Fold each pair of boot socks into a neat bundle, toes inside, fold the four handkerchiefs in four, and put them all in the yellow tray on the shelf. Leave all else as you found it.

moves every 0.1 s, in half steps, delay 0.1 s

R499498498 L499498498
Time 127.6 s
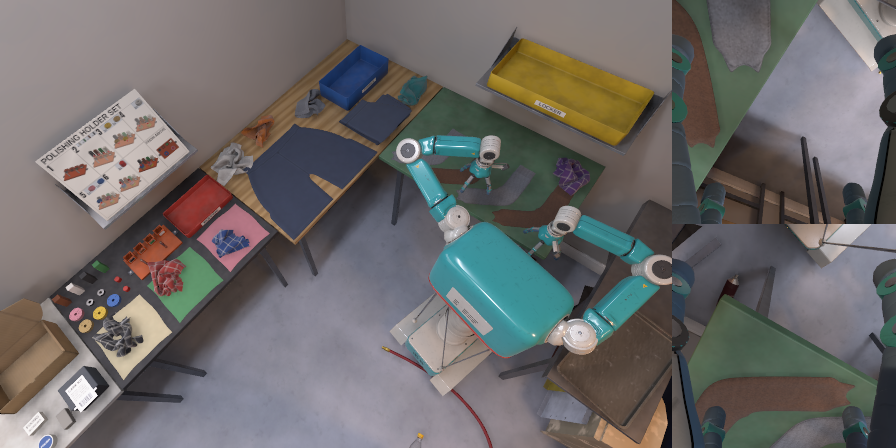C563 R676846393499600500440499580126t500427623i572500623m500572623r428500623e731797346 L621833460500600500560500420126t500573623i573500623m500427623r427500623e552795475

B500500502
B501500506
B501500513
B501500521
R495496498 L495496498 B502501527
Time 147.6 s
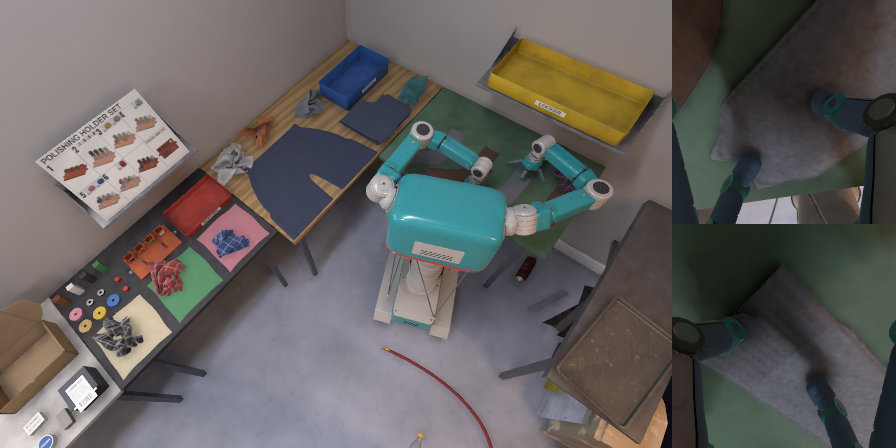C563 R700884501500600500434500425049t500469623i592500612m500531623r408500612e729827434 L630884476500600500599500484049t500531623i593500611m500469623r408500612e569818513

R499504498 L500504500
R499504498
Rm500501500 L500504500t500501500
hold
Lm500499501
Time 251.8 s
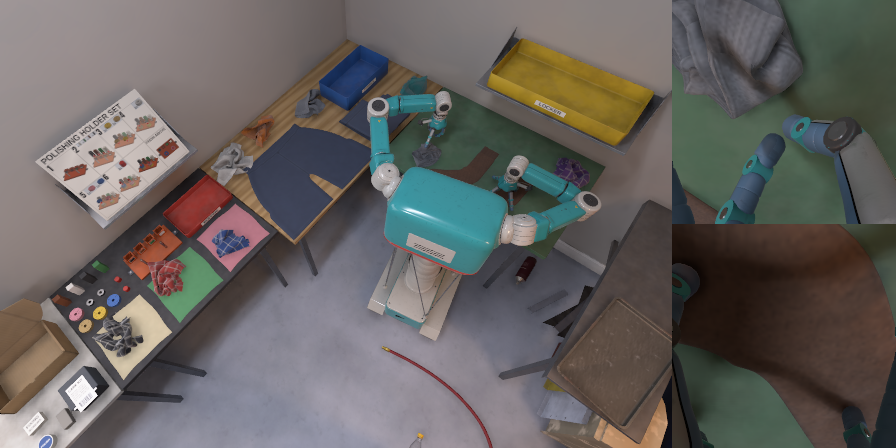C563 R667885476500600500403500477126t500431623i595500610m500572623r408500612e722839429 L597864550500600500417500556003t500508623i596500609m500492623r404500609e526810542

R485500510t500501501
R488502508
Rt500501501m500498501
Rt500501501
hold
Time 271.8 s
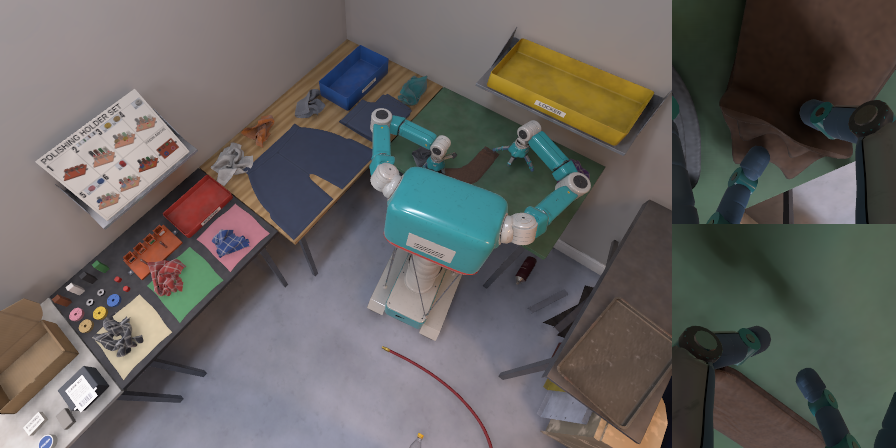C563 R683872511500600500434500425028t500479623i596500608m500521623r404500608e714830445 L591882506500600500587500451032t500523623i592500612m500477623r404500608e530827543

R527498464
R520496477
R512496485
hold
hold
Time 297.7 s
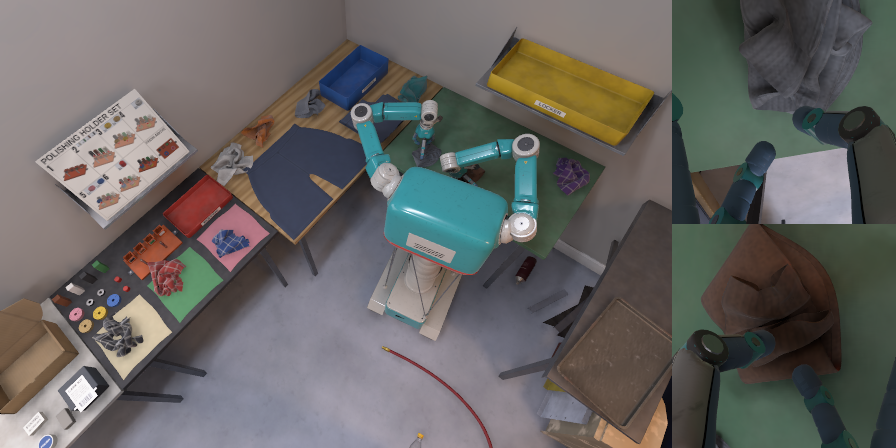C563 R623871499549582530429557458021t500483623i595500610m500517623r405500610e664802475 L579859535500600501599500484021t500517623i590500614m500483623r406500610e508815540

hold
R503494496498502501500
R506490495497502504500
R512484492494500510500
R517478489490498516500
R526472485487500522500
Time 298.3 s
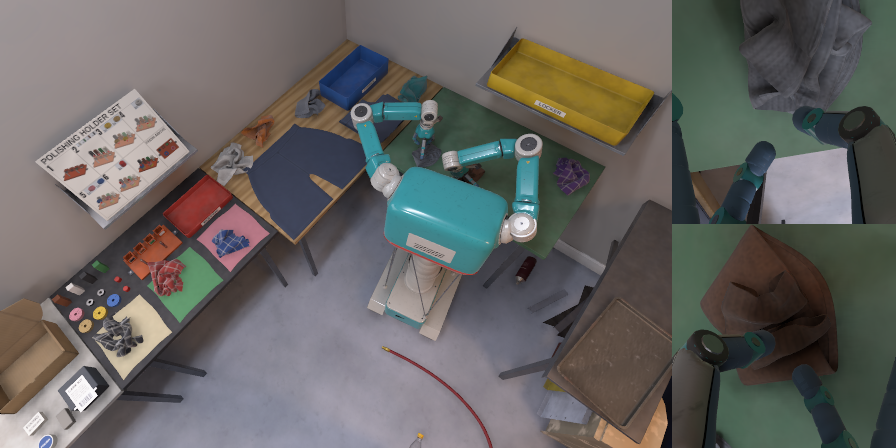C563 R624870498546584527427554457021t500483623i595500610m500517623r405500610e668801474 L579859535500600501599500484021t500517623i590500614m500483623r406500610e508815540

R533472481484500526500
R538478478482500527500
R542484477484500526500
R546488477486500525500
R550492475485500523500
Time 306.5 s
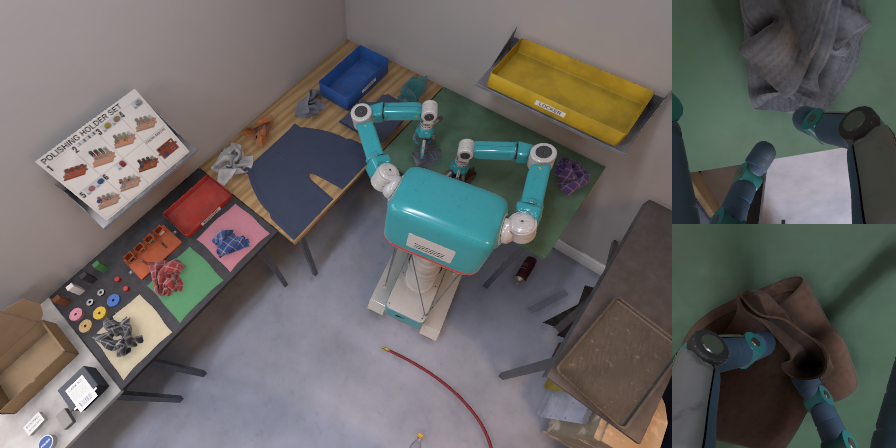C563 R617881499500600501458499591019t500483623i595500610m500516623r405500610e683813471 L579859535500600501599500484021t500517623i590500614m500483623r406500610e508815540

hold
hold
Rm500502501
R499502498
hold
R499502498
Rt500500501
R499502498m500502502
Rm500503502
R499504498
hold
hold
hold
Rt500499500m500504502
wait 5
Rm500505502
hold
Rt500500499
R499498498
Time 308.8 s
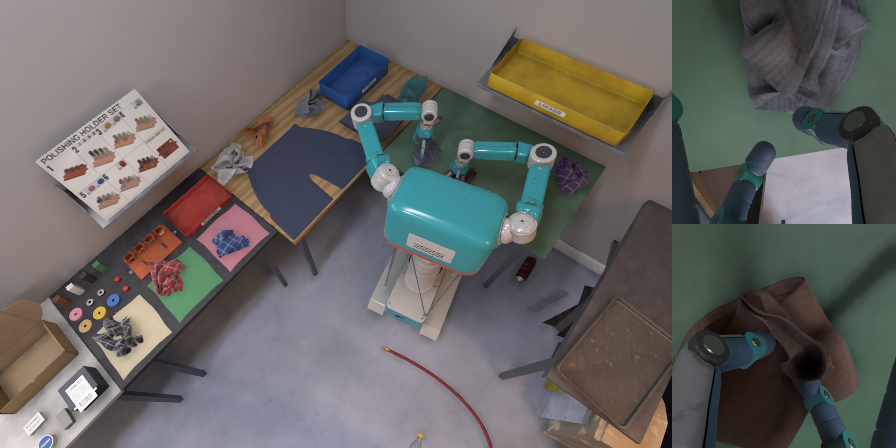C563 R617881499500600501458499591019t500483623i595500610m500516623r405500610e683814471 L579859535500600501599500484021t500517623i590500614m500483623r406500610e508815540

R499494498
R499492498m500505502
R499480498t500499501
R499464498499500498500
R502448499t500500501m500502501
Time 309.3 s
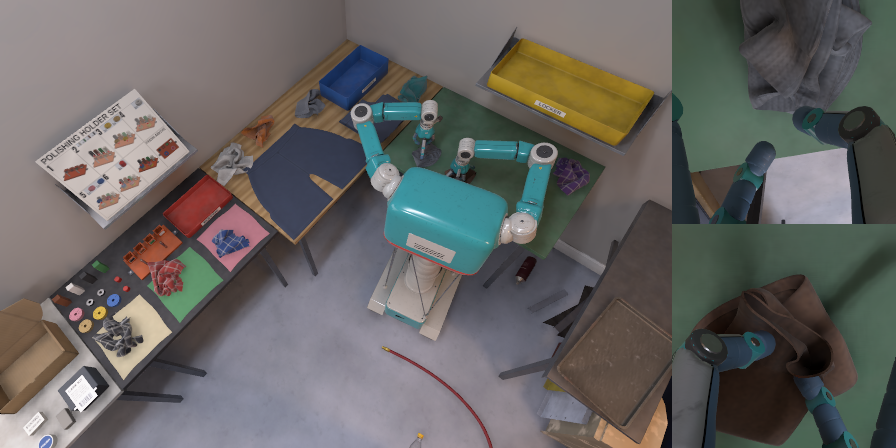C563 R617878499500600501458499591023t500483623i595500610m500520624r405500610e683813471 L579859535500600501599500484021t500517623i590500614m500483623r406500610e508815540

R507438501m500498499
R515440504m500496499
R521450505
R518466504m500498499
R513478503
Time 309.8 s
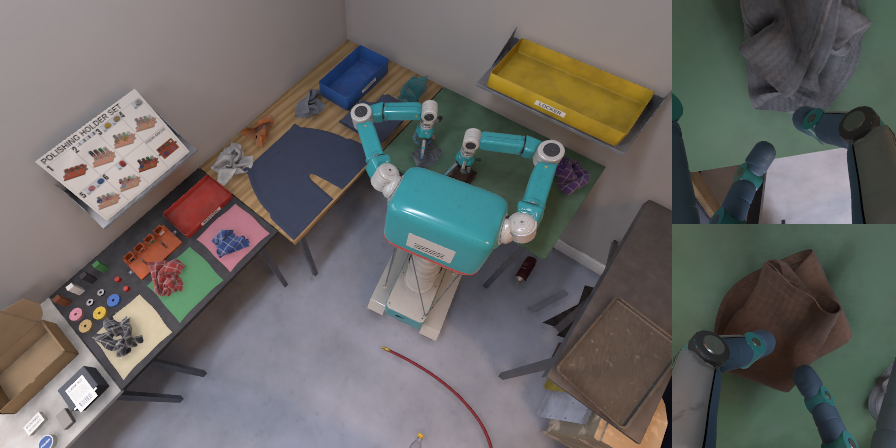C563 R621865500500600500458500591021t500483623i595500610m500517624r405500610e685805468 L579859535500600501599500484021t500517623i590500614m500483623r406500610e508815540

R507486501
hold
hold
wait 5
L499498498500502500500
L499498498500506500500
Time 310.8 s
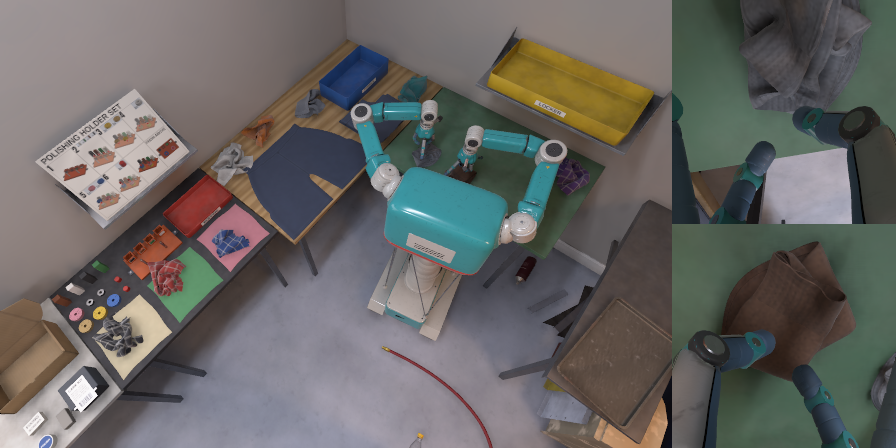C563 R622863500500600500458500591020t500483623i595500610m500517623r405500610e686804467 L579859535500600501599500484021t500517623i590500614m500483623r406500610e508815540

L499498498500512500500
L500496500500520500500
L502496499500526500500
L502498499500530500500
L500498500500534500500
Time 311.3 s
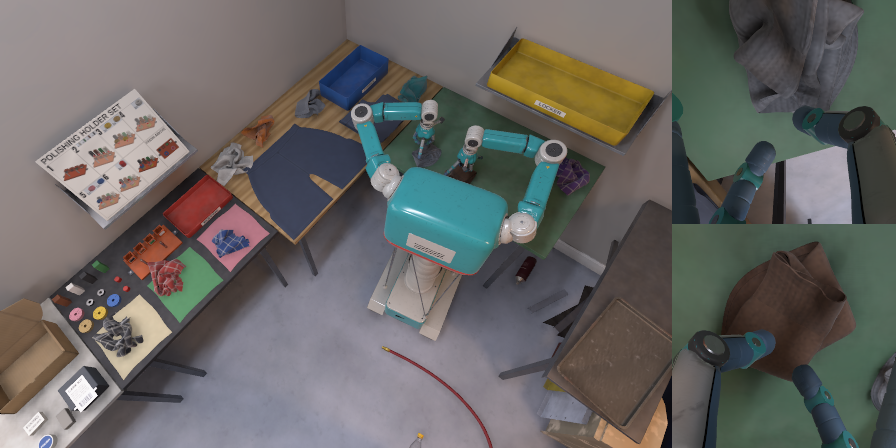C563 R622863500500600500458500591020t500483623i595500610m500517623r405500610e686804467 L580859535500600500595500468021t500517623i590500614m500483623r406500610e509815540

L500498500500536500500
L502498499500536500500
L502498499498534501500
L502496499498534501500
L502496499500534500500
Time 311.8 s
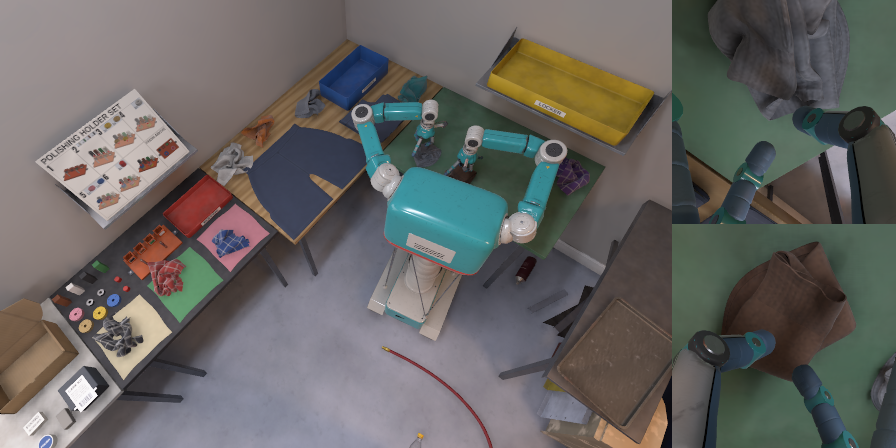C563 R622863500500600500458500591020t500483623i595500610m500517623r405500610e686804467 L580860535500600500581500442021t500517623i590500614m500483623r406500610e509816540

L502498499499536498500
L502498499499536498500
L502498499500534500500
L502498499500534500500
L502498499500534500500
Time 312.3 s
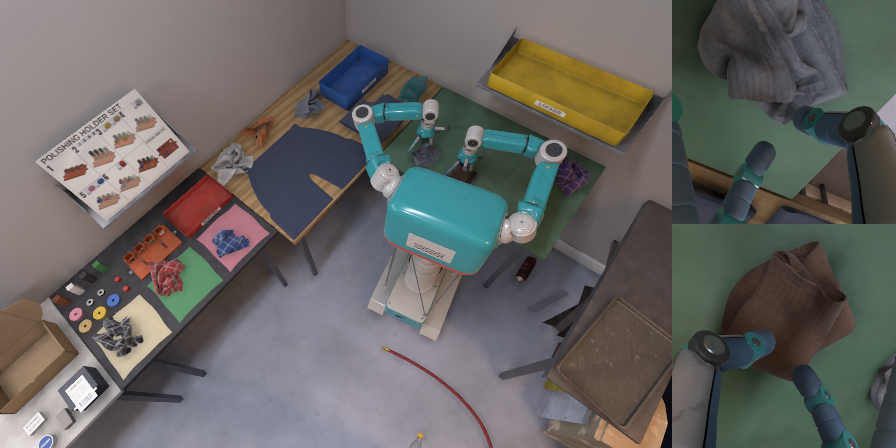C563 R622863500500600500458500591020t500483623i595500610m500517623r405500610e686804467 L581859535500600500555500417021t500517623i590500614m500483623r406500610e510817541

L502498499500534500500
L502498499500536500500
L502498499500536500500
L502498499500534500500
L504498498500534500500
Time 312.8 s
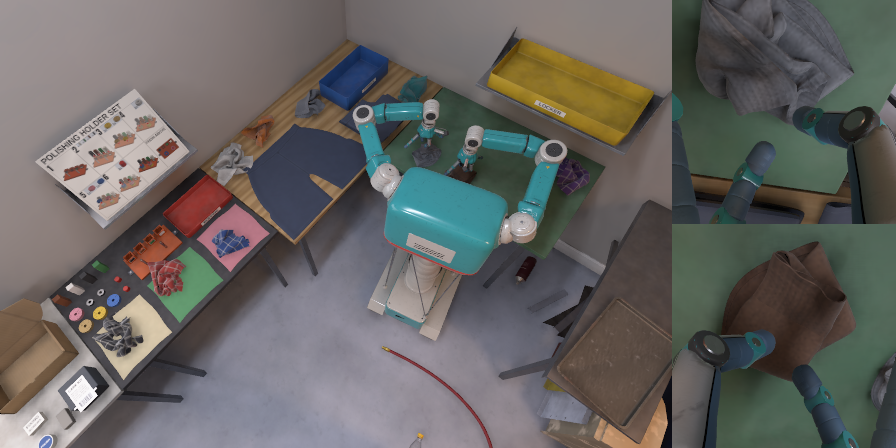C563 R622863500500600500458500591020t500483623i595500610m500517623r405500610e686804467 L582860536500600500525500403021t500517623i590500614m500483623r406500610e511819541

L504498498500534500500
L504498498500534500500
L502498499500534500500
L502500499500536500500
L504500498500536500500
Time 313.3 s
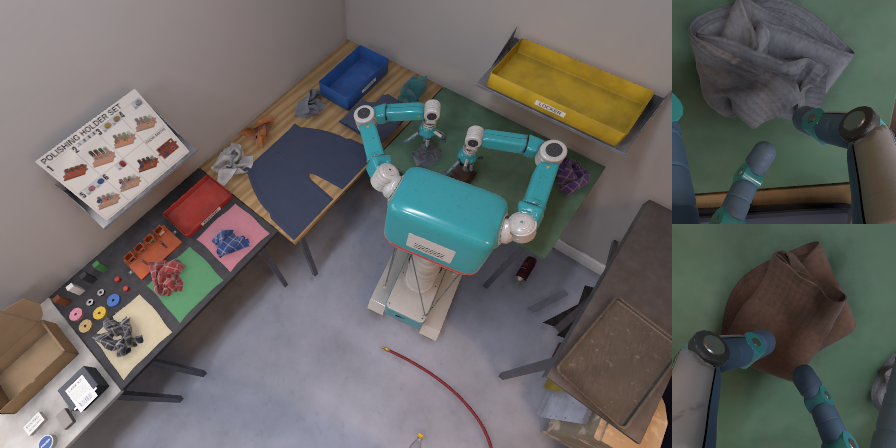C563 R622863500500600500458500591020t500483623i595500610m500517623r405500610e686804467 L583860536500600500493500400021t500517623i590500614m500483623r406500610e512820541

L505500497500534500500
L504500498500534500500
L504500498500534500500
L504500498500534500500
L505500497500536500500
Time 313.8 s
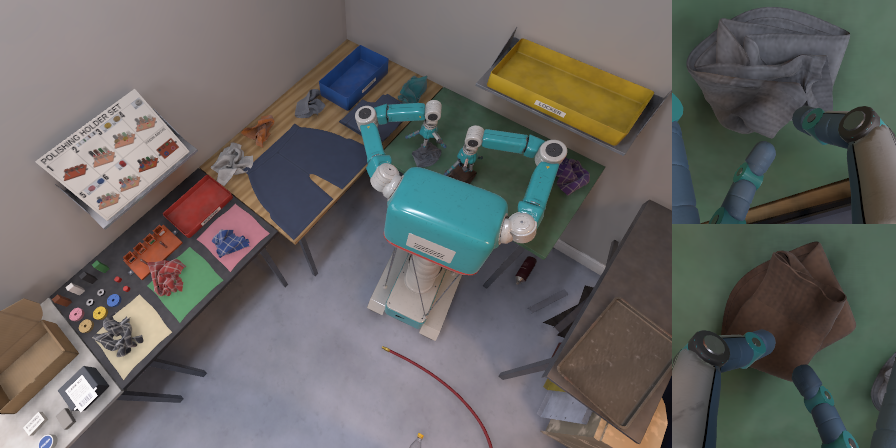C563 R622863500500600500458500591020t500483623i595500610m500517623r405500610e686804467 L584861536500600500461500408021t500517623i590500614m500483623r406500610e513821542

L506502499500536500500
L504502500500534500500
L504500498498534501500
L505500497499532498500
L505500497499528498500
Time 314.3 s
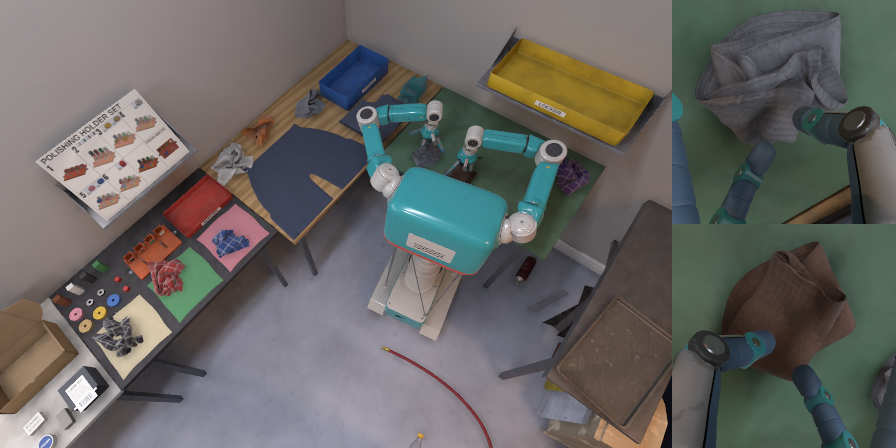C563 R622863500500600500458500591020t500483623i595500610m500517623r405500610e686804467 L585862536500600500433499425021t500517623i590500614m500483623r406500610e515822542

L504500498500522500500
L502498499500516500500
L499498498500510500500
hold
hold
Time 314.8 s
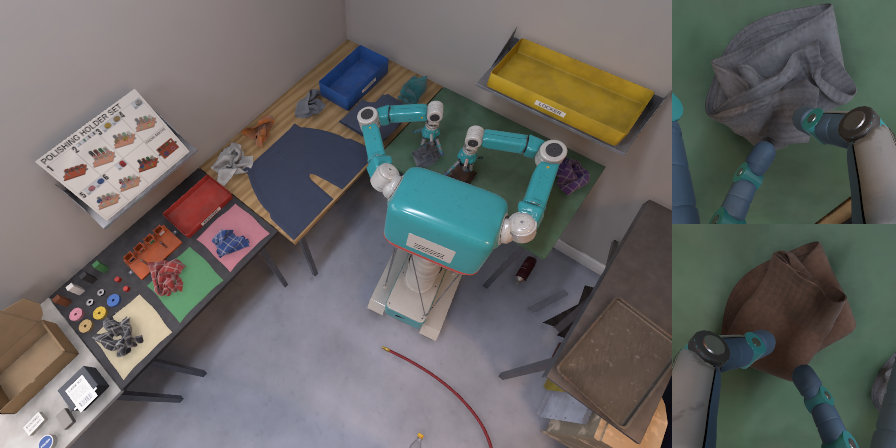C563 R622863500500600500458500591020t500483623i595500610m500517623r405500610e686804467 L586862535500600499422500437021t500517623i590500614m500483623r406500610e516823542

hold
L497498499500502500500t500509500m500492500
L495502498502506499500t500510500m500491500
L487508497502512499500m500492500
L481514498500518500500
L479522499500524500500
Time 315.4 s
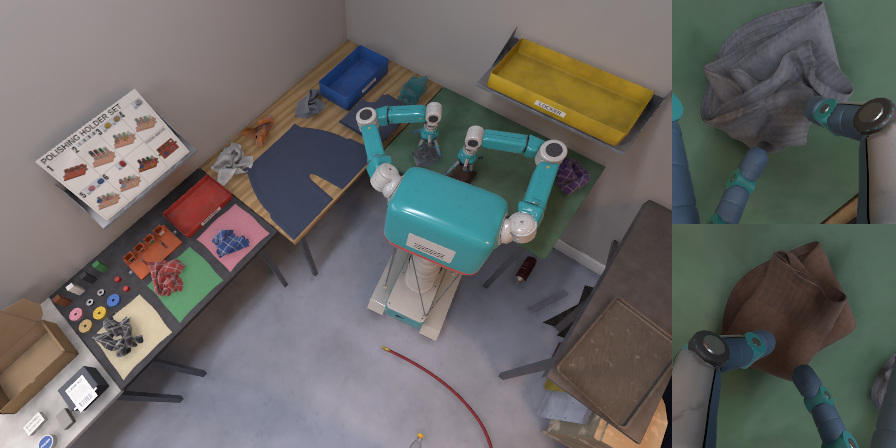C563 R622863500500600500458500591020t500483623i595500610m500517623r405500610e686804467 L584864535500600500418500442038t500526623i590500614m500475623r406500610e514823542

L481528498500528500500
L484532499500526500500
L486532498502522499500
L490534498500516500500
L493534499501508502500
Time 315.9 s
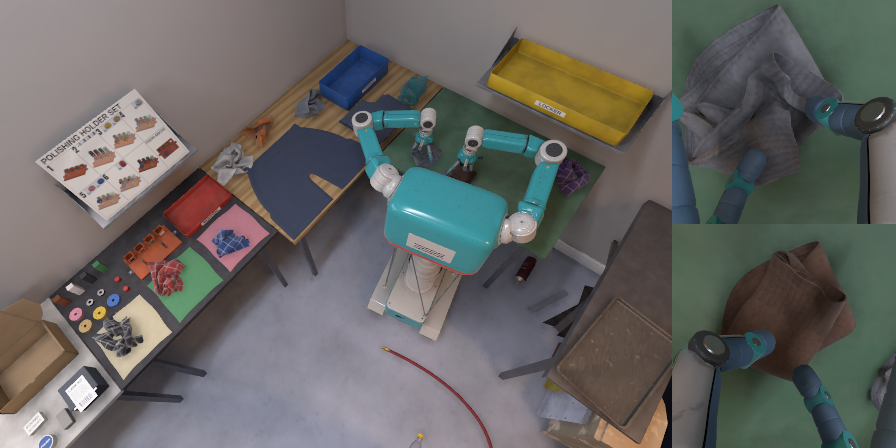C563 R622863500500600500458500591020t500483623i595500610m500517623r405500610e686804467 L580872536501600500408501462040t500527623i590500614m500473623r406500610e509827541

L497530499
L499524498500502500500
L499516498
L499508498
hold
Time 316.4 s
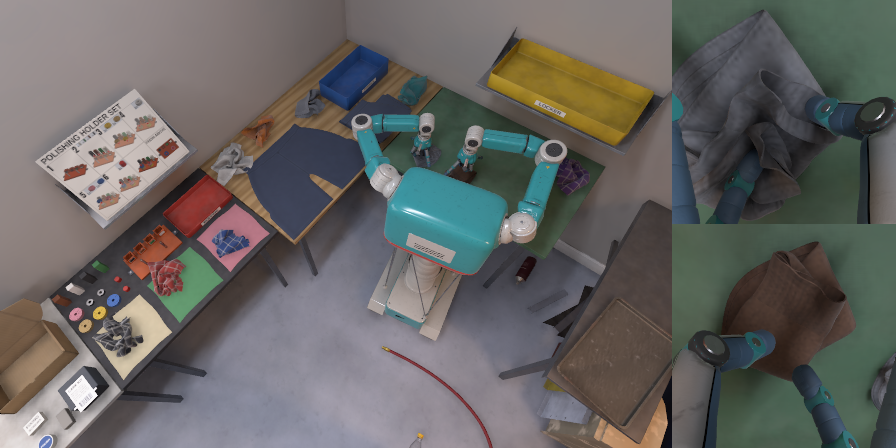C563 R622863500500600500458500591020t500483623i595500610m500517623r405500610e686804467 L580879536500600500407500464040t500527623i590500614m500473623r406500610e508831540

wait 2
L502500499t500495500i506500495m500504500
L504502500
L505502502t500495500m500504500
L505502502t500494500i503500497m500504500
L505500502t500495500m500504501
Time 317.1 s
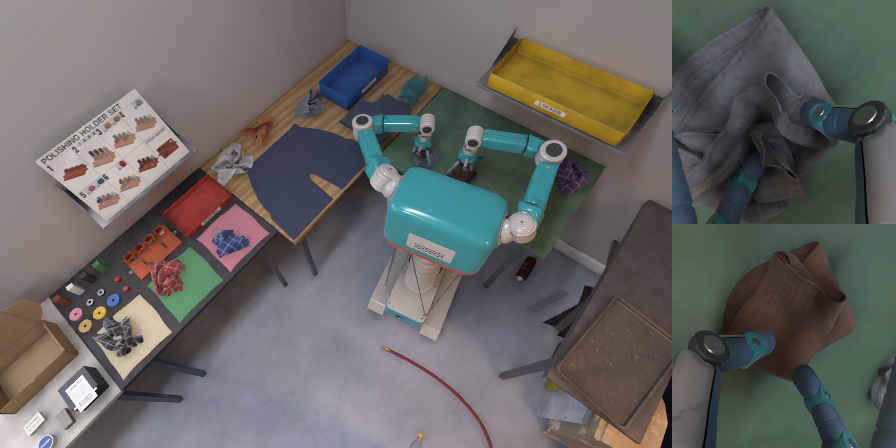C563 R622863500500600500458500591020t500483623i595500610m500517623r405500610e686804467 L581880536500600500407500464031t500522623i595500610m500477623r405500610e509832540

Lt500494500m500504501
L503498501t500494500m500504501
L504498500t500494500m500505500
L504498500t500494500m500505500
L504500500t500494500m500505500
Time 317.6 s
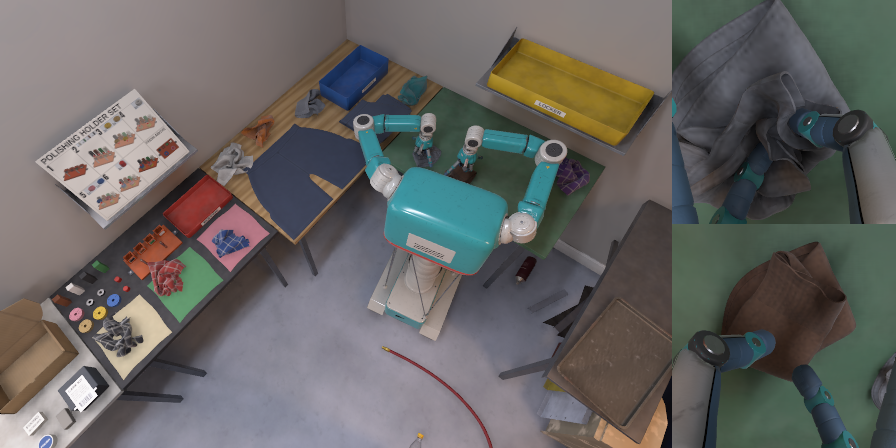C563 R622863500500600500458500591020t500483623i595500610m500517623r405500610e686804467 L582881537500600500407500464016t500513624i593500611m500484623r405500610e510832541

L503500501t500494500m500505500
L503498501t500494499m500505500
Lt500493499m500505500
Lt500493499m500506499
Lt500494499m500507499
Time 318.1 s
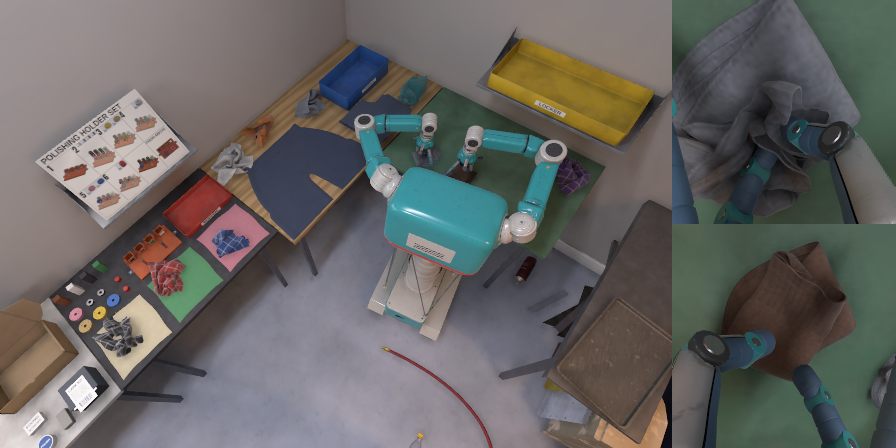C563 R622863500500600500458500591020t500483623i595500610m500517623r405500610e686804467 L583881537500600500407500464004t500506624i593500611m500489624r405500610e511832541

Lt500492496m500510495r499500499
Lt500482488i501500499m500525484r501500501
Lt500473480i498500502m500535472r504500503
Lt500471477i496500503m500538467r506500505
Li495500504r506500504
Li495500503r505500504
Li495500503r506500504
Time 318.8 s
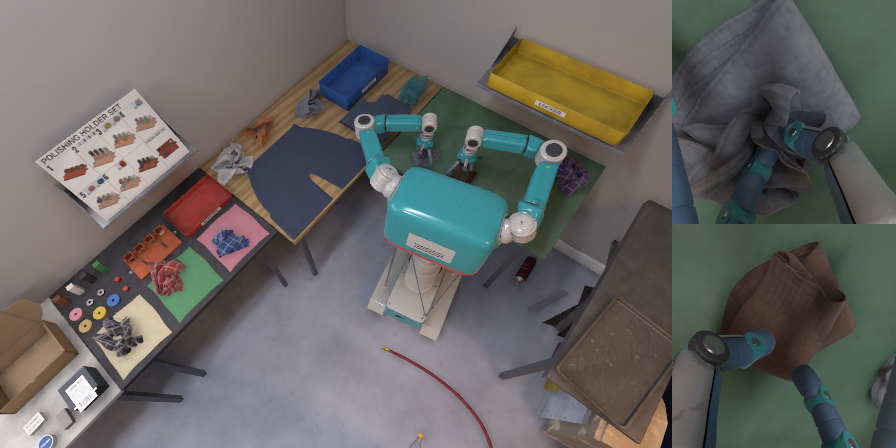C563 R622863500500600500458500591020t500483623i595500610m500517623r405500610e686804467 L583880537500600500407500464001t500504625i589500614m500490625r411500614e511832541

Li496500503r506500504
Li494500503r503500502
L499496498i495500503r503500502
L502492499500498500500i498500501
L503486501500496500500i497500501r501500500
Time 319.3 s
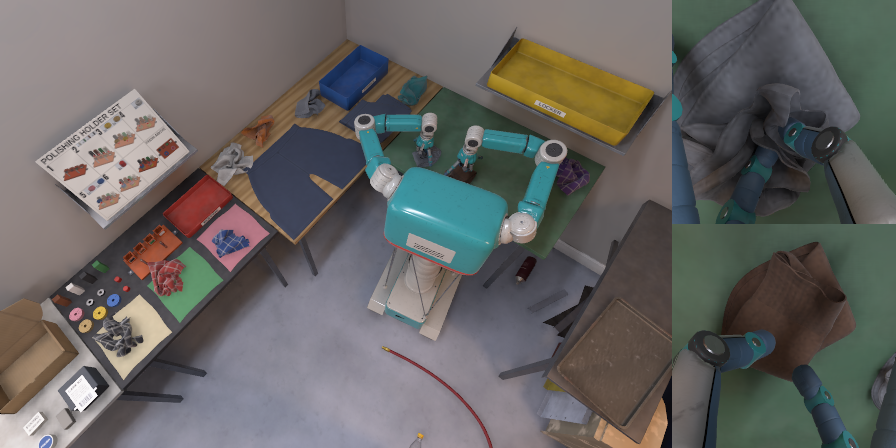C563 R622863500500600500458500591020t500483623i595500610m500517623r405500610e686804467 L583880537500600500407500464001t500504625i581500620m500490625r417500619e511832541

L504480500500494500500
L507474501502492499500i497500501r501500500e508482503
L510470502500490500500i497500501r503500502
L513468504497486504500r504500502
L517470507495484507500i498500501
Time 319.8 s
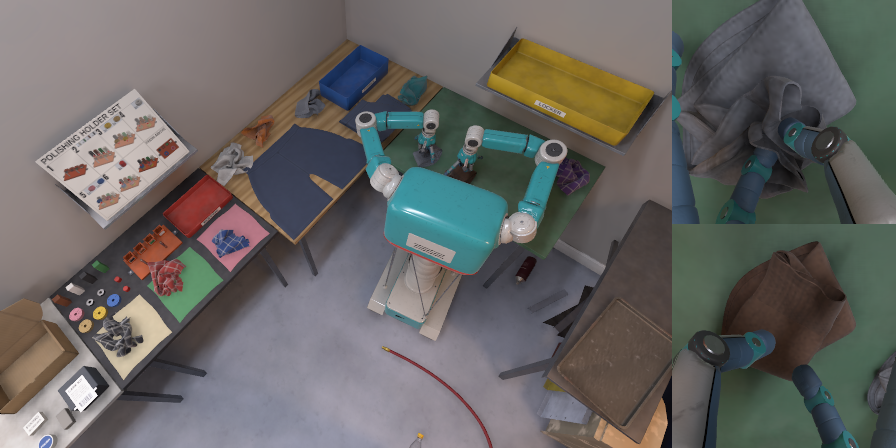C563 R622863500500600500458500591020t500483623i595500610m500517623r405500610e686804467 L585875537500600500409500458001t500504625i577500621m500490625r419500620e513829541

L522472509494482510500r501500500
L522474509495480512500r502500500e541478506
L520480508494482510500r502500501e536472504
L516484510496486509500e530476503
L513488507498490505500e521486501
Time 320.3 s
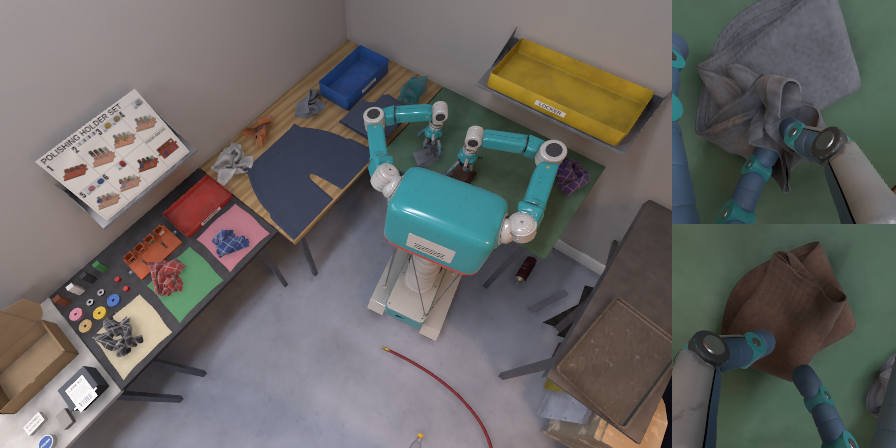C563 R622863500500600500458500591020t500483623i595500610m500517623r405500610e686804467 L589869540492600495417491446001t500504625i575500622m500490624r423500621e523824543

L508492503499494503500
hold
L500498500500498500500
hold
hold
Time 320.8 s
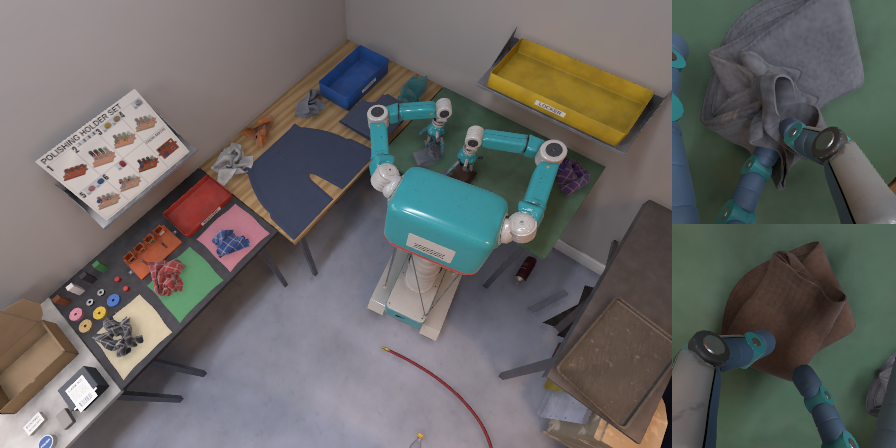C563 R622863501500600500458500591020t500483623i595500610m500517623r405500610e686804467 L592868541489599492421486440001t500504625i575500622m500490624r424500622e526822543

L499496498
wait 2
L498498496502498499500
L499498494503496496500
L502500490505492493500
L502502486509486491500
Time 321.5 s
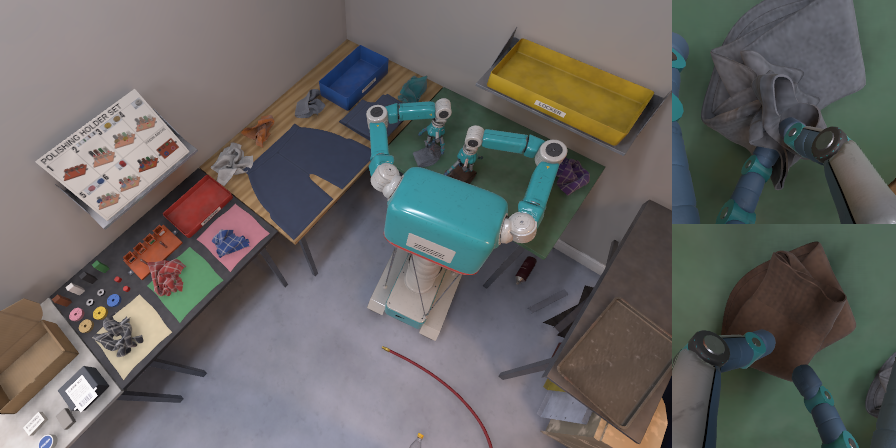C563 R622863500500600500458500591020t500483623i595500610m500517623r405500610e686804467 L592868541491599493422489438001t500504625i575500622m500490624r424500622e525822543

L500506482511480490500
L499508480513478487500
L498510479514478484500
L495510478514478484500
L494512479513482487500
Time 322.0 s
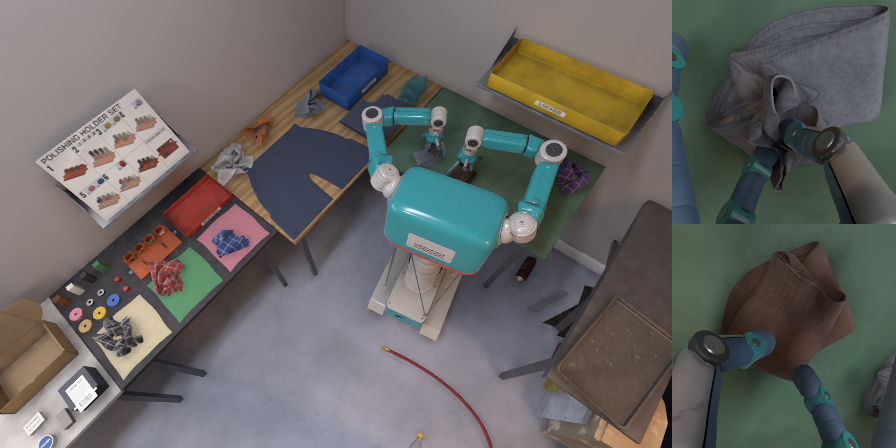C563 R622863500500600500458500591020t500483623i595500610m500517623r405500610e686804467 L592870536503600504435505424001t500504625i575500622m500490624r424500622e520823543

L492514479514488488500
L490516480515490490500
L491518482515490490500
L492518484513492491500
L490516485512494492500
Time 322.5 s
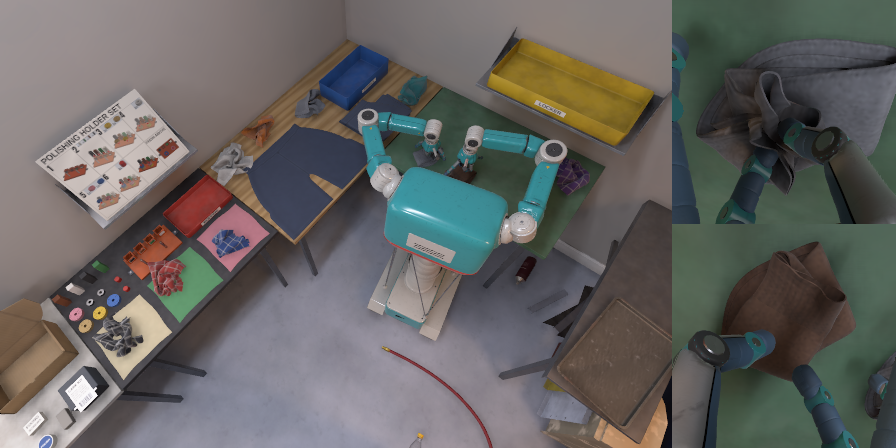C563 R622863500500600500458500591020t500483623i595500610m500517623r405500610e686804467 L590875532512598518445522419001t500504624i575500622m500490624r424500622e515826542

L492516488510498493500
L496514491508500494500
L496508493505500497500
L497504495504500498500
hold
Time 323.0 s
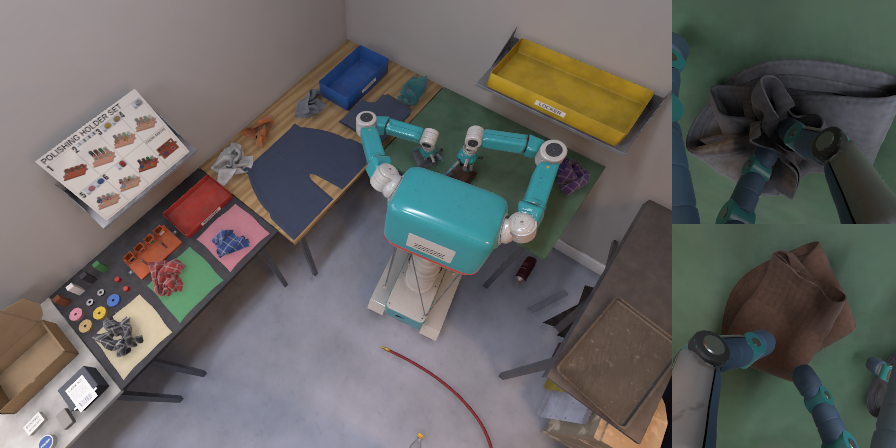C563 R622863500500600500458500591020t500483623i595500610m500517623r405500610e686804467 L589879530517595525448530420001t500504624i575500622m500490624r424500622e513828541

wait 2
Lt500473479i501500500m500537469
L499494498t500482486i506500497m500528479r494500497
Lt500500495i512500494m500508493r488500493
L498492496t500512499i515500490m500495498r481500488
L496492496t500512499i514500490m500492499
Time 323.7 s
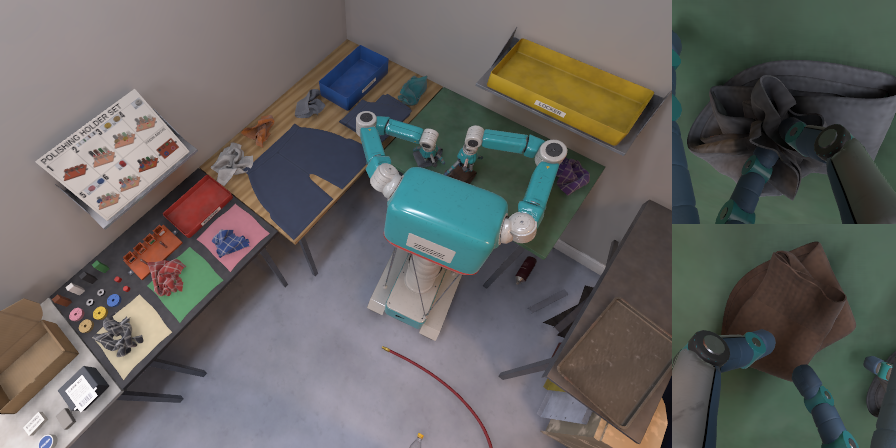C563 R622863500500600500458500591020t500483623i595500610m500517623r405500610e686804467 L589879529517595526448531420002t500506624i581500619m500491623r419500620e513829541

L495490494t500511500i509500493m500490501r490500492
L494486492t500504500m500495501
L493482490i505500495r498500498
L493476490t500499501i502500498
L493472490m500501500
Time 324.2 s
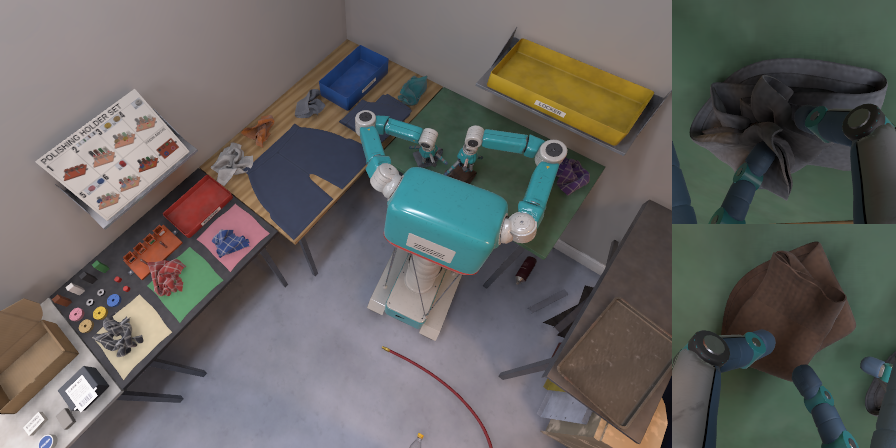C563 R622863500500600500458500591020t500483623i595500610m500517623r405500610e686804467 L588877528517595526448531421022t500518623i595500610m500483623r404500609e512827541

L494468492t500499500
L495468494
L497478495
hold
L499496498
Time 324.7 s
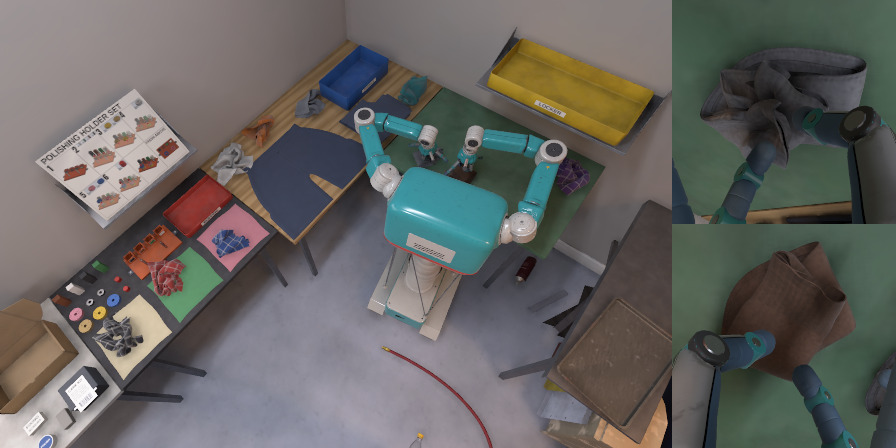C563 R622863500500600500458500591020t500483623i595500610m500517623r405500610e686804467 L586870526517595526448531421020t500517623i596500608m500483623r404500608e511823541

hold
hold
L501494502496502502500
L502490508492504506500
L503484514486506512500
L505480520479510517500
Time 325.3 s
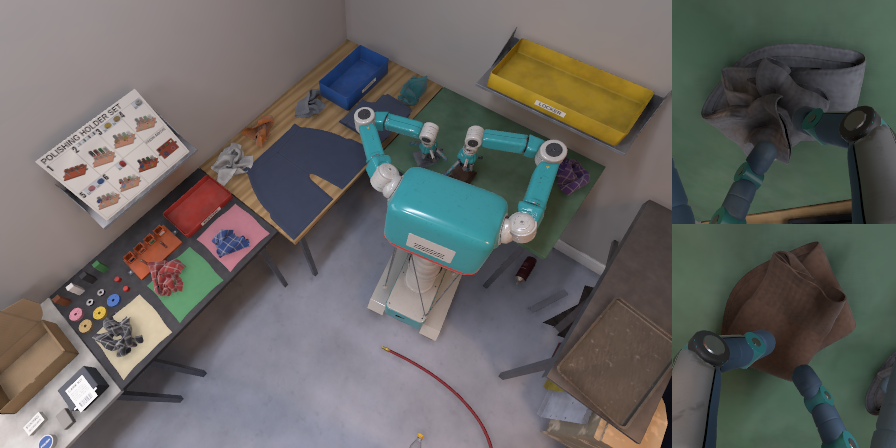C563 R622863500500600500458500591020t500483623i595500610m500517623r405500610e686804467 L586869527515596523446528420020t500517623i596500608m500483623r404500608e511822541

L506476521476514519500
L508476521475514517500
L505480515480510514500
L504486507488506508500
hold
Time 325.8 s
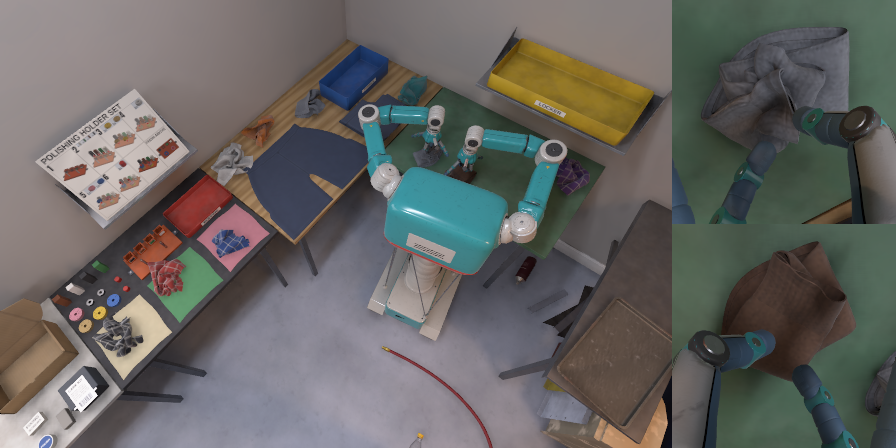C563 R622863501500600500458500591020t500483623i595500610m500517623r405500610e686804467 L588864532501600501435501424020t500517623i596500608m500483623r404500608e517820542

hold
L497496499500500500500
hold
hold
L501498502500498500500t500496500m500503500
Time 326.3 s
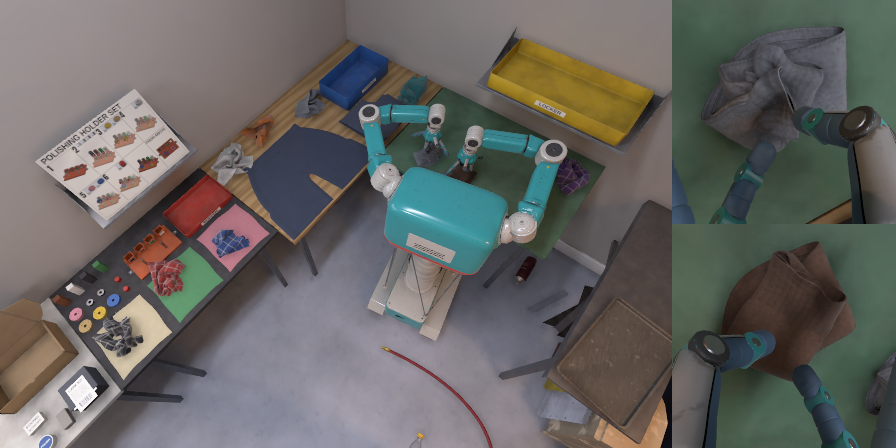C563 R622863501500600500458500591020t500483623i595500610m500517623r405500610e686804467 L588863532500600500434500425020t500517623i596500608m500483623r404500608e517819542

L503498505500496500500t500495500m500504500
L504500512501494502500t500495500m500504500
L505500518501492502500t500495500m500504500
L507500523500488500500m500504500
L509502527502486499500t500497498m500504498
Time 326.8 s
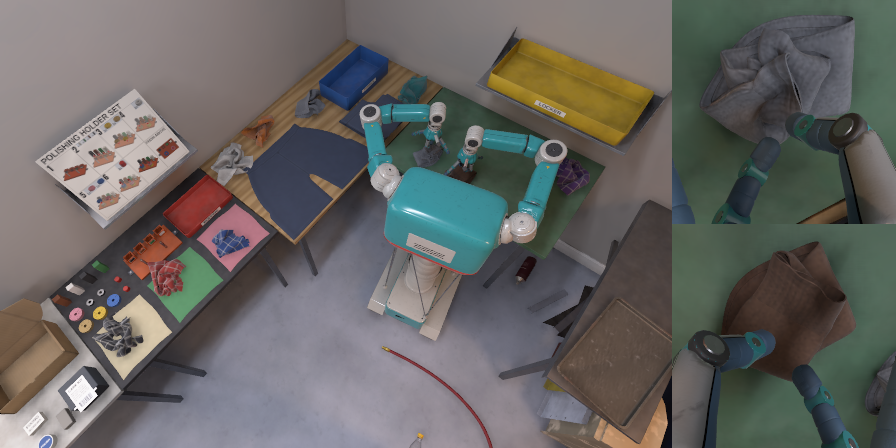C563 R622863500500600500458500591020t500483623i595500610m500517623r405500610e686804467 L589864536500600500439499421009t500510623i596500608m500488623r404500608e518820542

L508504525502486499500t500490494i497500503m500514492r503500503
L509506522500486500500t500498499i500500501m500503499r500500501
L506508517500486500500t500494497i497500502m500509495r503500503
L505510513500488500500t500501501i494500505m500500501r506500505
L504516512502492499500t500495497i496500503m500508495r505500504
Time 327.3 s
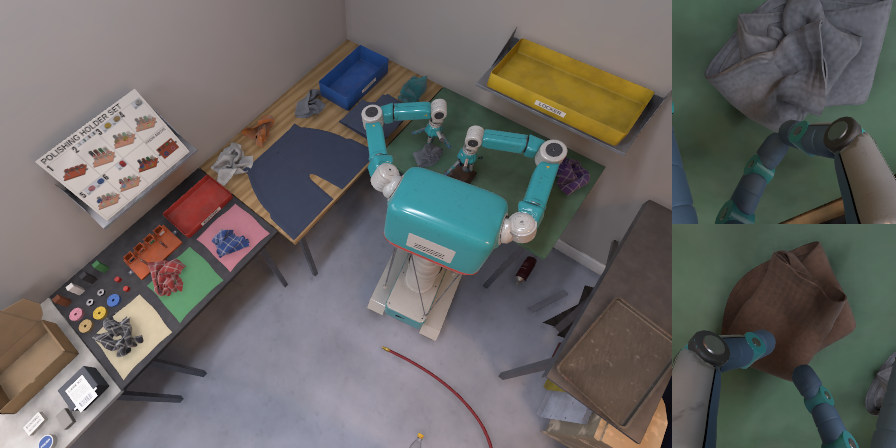C563 R622863501500600500458500591020t500483623i595500610m500517623r405500610e686804467 L591865542500600500449500414000t500505621i594500610m500494620r405500610e520821543

L504524509t500500501i495500504m500501500r506500505
L502526504500500500500t500504502i507500494m500495503r495500495
L499524498t500501501i507500494m500500501r496500496
L494518487t500502501i505500496m500497502r494500495
L491514478i503500497r496500497
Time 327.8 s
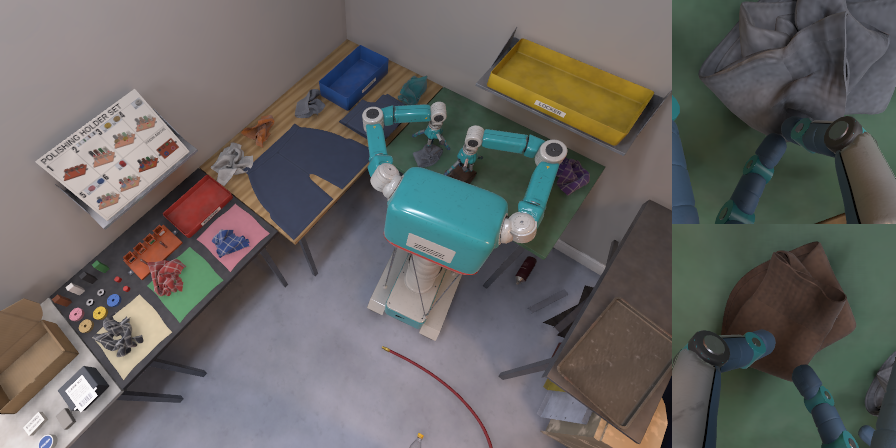C563 R622863501500600500458500591020t500483623i595500610m500517623r405500610e686804467 L592872543500600500451500413001t500507622i591500613m500493622r407500611e521824543

L489512474i503500497m500498501
L488510472
L488508472i502500498
L488508472
L489510474i503500497
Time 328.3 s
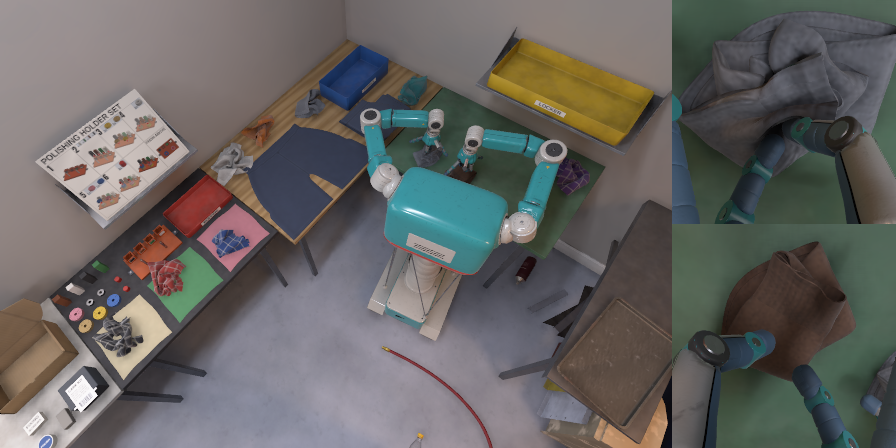C563 R622863500500600500458500591020t500483623i595500610m500517623r405500610e686804467 L589876537500600500451500413003t500508623i590500614m500491623r404500608e518826542

L491512478e493500499
L494512483
L495510489
L496508493
L497506495
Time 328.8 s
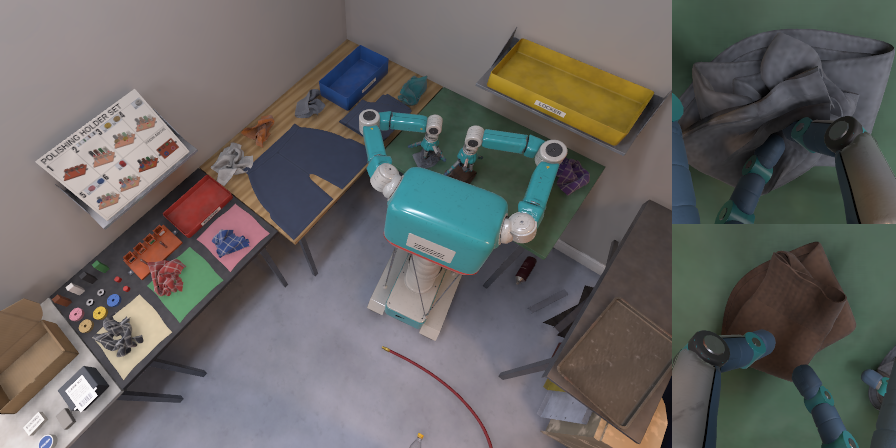C563 R622863500500600500458500591020t500483623i595500610m500517623r405500610e686804467 L587880532500600500452500413003t500508623i590500614m500491623r404500608e516827542

Lt500501501
hold
Lt500502501
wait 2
L499500498t500502501m500500501
L499502498
hold
L499502498t500502501
hold
L498504496
